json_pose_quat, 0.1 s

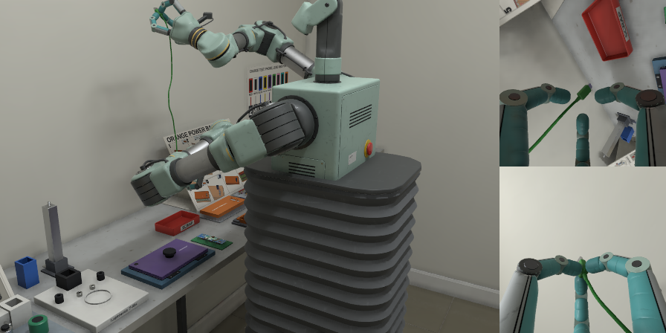R 560 12 697, 91 0 42, 42 0 -91, 10, tips 0 -10 131, 13 5 132, -13 5 132. L 511 10 199, 74 2 -67, -67 -2 -74, 36, tips 0 26 133, 22 -13 132, -22 -13 132. Base. Camera -464 1117 679, 52 -81 -29, -84 -54 0
{"right": {"position": [0.560, 0.012, 0.697], "rotation": [0.595, -0.378, 0.381, -0.598], "gripper": 0.010, "thumb": [0.000, -0.010, 0.131], "index": [0.013, 0.005, 0.132], "middle": [-0.013, 0.005, 0.132]}, "left": {"position": [0.511, 0.010, 0.199], "rotation": [0.289, -0.655, 0.639, -0.282], "gripper": 0.036, "thumb": [0.000, 0.026, 0.133], "index": [0.022, -0.013, 0.132], "middle": [-0.022, -0.013, 0.132]}, "base": [0.000, 0.000, 0.000]}

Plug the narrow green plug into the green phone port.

{"right": {"gripper": 0.000, "thumb": [0.000, 0.005, 0.119], "index": [-0.010, -0.006, 0.111], "middle": [0.011, -0.007, 0.111]}, "left": {"position": [0.521, 0.010, 0.183], "rotation": [0.292, -0.656, 0.635, -0.285], "index": [0.023, -0.013, 0.133], "middle": [-0.023, -0.013, 0.132]}}
